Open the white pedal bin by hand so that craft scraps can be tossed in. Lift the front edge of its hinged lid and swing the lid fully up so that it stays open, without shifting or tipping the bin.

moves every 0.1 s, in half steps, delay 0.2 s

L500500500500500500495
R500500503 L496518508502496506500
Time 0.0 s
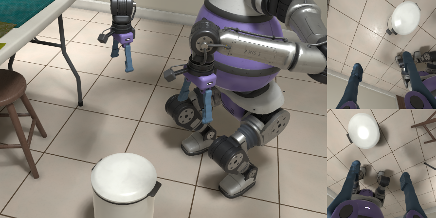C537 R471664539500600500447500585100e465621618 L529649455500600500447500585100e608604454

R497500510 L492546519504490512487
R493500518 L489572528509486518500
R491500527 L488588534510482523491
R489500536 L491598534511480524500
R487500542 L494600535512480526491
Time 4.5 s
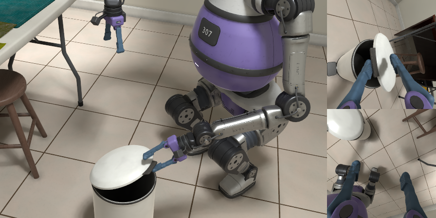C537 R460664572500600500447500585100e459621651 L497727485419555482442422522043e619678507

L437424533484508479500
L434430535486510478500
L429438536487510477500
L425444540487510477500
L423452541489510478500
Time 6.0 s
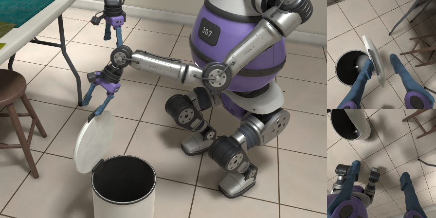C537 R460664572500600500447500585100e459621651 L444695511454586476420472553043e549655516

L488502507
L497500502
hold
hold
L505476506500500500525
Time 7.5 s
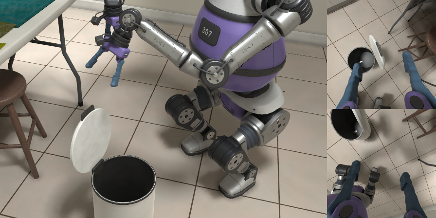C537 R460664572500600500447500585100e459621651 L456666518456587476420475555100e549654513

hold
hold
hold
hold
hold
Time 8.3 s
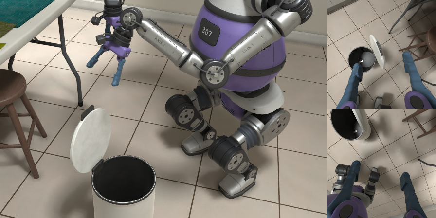C537 R460664572500600500447500585100e459621651 L456666518457587476420475554100e549653513

done
